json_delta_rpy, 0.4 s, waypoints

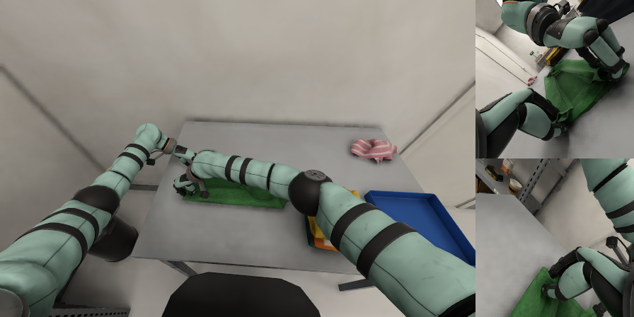R 425 219 15, 0 0 -100, 3 100 0, 12, tips 13 25 105, 17 49 106, 3 50 105. L 544 217 16, 0 -24 -97, 2 97 -24, 8, tips 13 -28 105, 17 -47 106, 4 -50 106. Base. Camera 124 8 591, 64 6 -77, 8 -100 -1

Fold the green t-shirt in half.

{"right": {"position": {"x": 0.3, "y": -4.0, "z": -4.0}, "rotation": {"roll": 0.2, "pitch": 0.1, "yaw": 0.0}, "grip": 0.00, "thumb": {"thumb_x": -0.1, "thumb_y": 6.3, "thumb_z": 0.0}, "index": {"index_x": 0.1, "index_y": -10.6, "index_z": -1.6}, "middle": {"middle_x": 0.0, "middle_y": -8.7, "middle_z": 0.2}}, "left": {"position": {"x": 0.3, "y": -4.0, "z": -2.0}, "rotation": {"roll": -1.7, "pitch": 0.3, "yaw": 0.0}, "grip": 0.00, "thumb": {"thumb_x": -0.3, "thumb_y": -2.2, "thumb_z": 0.1}, "index": {"index_x": 0.1, "index_y": 9.7, "index_z": -2.8}, "middle": {"middle_x": 0.0, "middle_y": 9.6, "middle_z": -0.4}}, "base": {"forward": 0.0, "left": 0.3, "turn_left": 0.0}}
